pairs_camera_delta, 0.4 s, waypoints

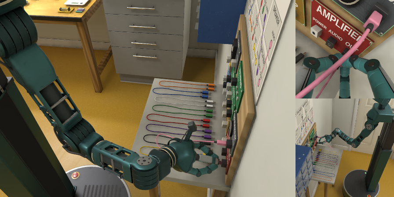R 201 188 749, 91 24 34, 5 74 -67, 1, tips 0 -12 152, 1 0 147, -11 7 152. Camera 746, -6 -72 -69

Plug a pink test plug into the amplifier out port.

position x=+8 y=+1 z=-1 rotation rx=-0.1 ry=+0.2 rz=+0.1 grip=-1 thumb thumb_x=+0 thumb_y=+14 thumb_z=-8 index index_x=-7 index_y=-5 index_z=-5 middle middle_x=+17 middle_y=-10 middle_z=-11
